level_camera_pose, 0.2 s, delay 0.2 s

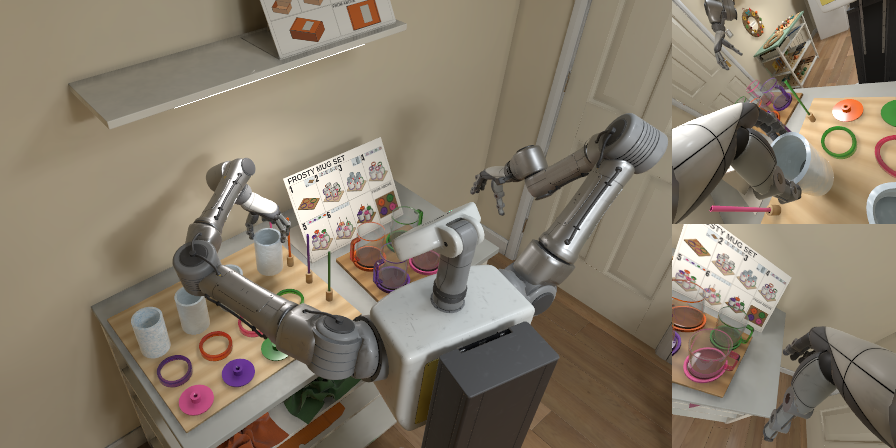R 470 1050 1361, 0 100 0, -42 0 91, 104, tips 9 -10 133, 25 112 135, 7 113 135, -11 113 131. L -197 1113 1261, 0 100 0, -100 0 -1, 75, tips 11 -5 134, 26 -96 136, 7 -97 135, -11 -45 61. Base. Camera 1320, 0 64 76, 100 -1 0
R618763590500600500458500591104t500500500i500500500m500500500r500500500 L451778565500600500400500499075t500500500i500500500m500500500r500500500 B500500500

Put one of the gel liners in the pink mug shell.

L460754567500600500400500494060t500473498i499514500m500514499r500499500
